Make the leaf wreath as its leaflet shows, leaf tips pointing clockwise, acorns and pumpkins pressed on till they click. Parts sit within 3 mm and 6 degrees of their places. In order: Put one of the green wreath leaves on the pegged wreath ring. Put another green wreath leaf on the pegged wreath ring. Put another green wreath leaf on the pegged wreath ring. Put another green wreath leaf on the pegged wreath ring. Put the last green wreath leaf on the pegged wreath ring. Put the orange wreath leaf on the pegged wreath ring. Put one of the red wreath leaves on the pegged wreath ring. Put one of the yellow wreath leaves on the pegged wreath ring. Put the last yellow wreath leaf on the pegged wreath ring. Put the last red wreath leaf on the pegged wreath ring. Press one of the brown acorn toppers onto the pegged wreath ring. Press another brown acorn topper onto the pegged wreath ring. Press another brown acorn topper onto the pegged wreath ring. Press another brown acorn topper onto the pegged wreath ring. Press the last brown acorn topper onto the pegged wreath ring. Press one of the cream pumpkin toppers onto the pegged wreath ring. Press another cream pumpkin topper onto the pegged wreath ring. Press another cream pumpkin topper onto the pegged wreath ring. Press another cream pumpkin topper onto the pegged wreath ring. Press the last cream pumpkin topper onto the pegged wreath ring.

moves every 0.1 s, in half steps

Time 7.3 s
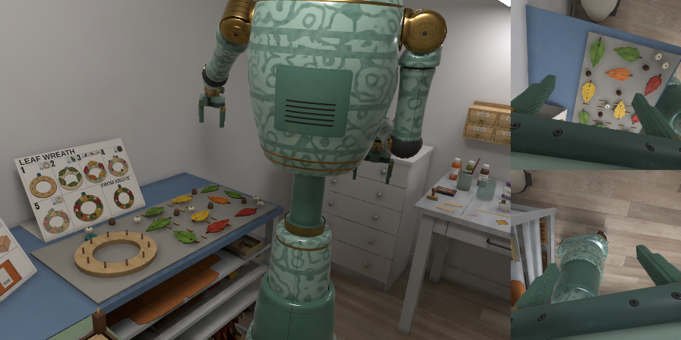C520 R616636606500600501597500475110e613578534 L458609683500600500580500440110e467546611

R500542500e500544500 L499544498e500546500
R500542500e500542500 L500540498e500544500
R500540498e500542500 L500540498e500544500
R500540498e500542500 L500540500e500544500
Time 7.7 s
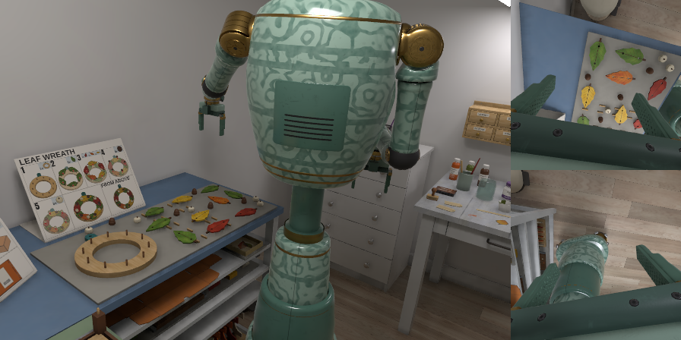C520 R616644606500600501597500475110e613587534 L458618683500600500580500440110e467555611

R500544498e500544500 L500544500e500544500
R500544500e500544500 L500542500e500546500
R500544500e500544500 L499544498e500546500
R500542500e500542500 L499544498e500546500
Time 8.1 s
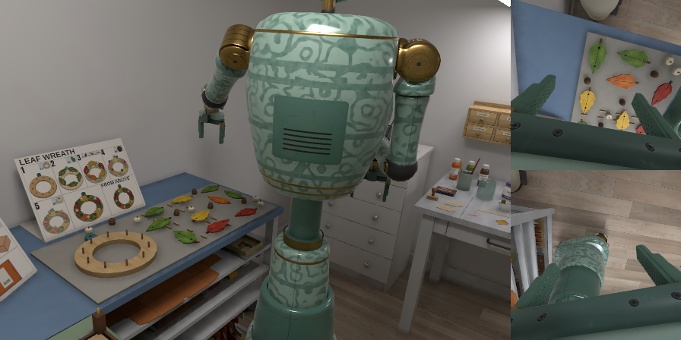C520 R616654606500600501597500475110e613596534 L458627683500600500580500440110e467565611

R499542498e500542500 L500542500e500544500
R498540500e500542500 L500538500e500546500
R500538500e500544500 L500538500e500546500
R500540500e500544500 L500542498e500548500
